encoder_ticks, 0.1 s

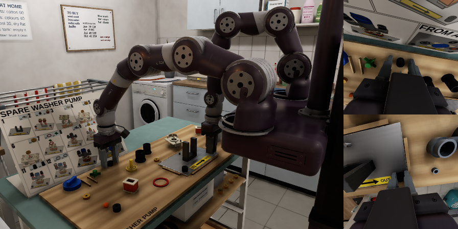R joints -19 23 57 99 18 1 1, 319 -99 36, 1 1 -100, 1 -100 -1, 20. L joints 4 69 15 52 0 44 -4, 583 225 28, 0 0 -100, 1 -100 0, 44. Torso joints 825. Base. Camera -159 744 482, 61 -74 -29, -77 -63 -1
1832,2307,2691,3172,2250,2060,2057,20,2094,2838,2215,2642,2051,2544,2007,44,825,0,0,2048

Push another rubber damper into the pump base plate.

1833,2294,2703,3166,2252,2067,2054,8,2094,2836,2217,2645,2051,2540,2007,44,825,0,0,2048
